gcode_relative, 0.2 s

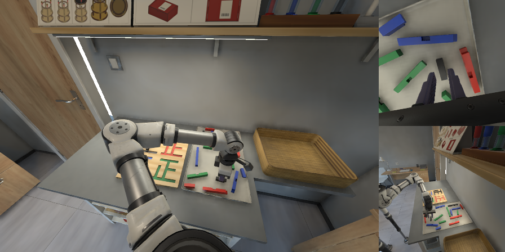R 588 -131 51, 1 0 -100, -97 24 -1, 24. Base. Head 3 38. Camera 256 5 600, 79 4 -62, 5 -100 0

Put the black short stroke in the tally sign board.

G91 G1 X-0.1 Y0.0 Z-2.2
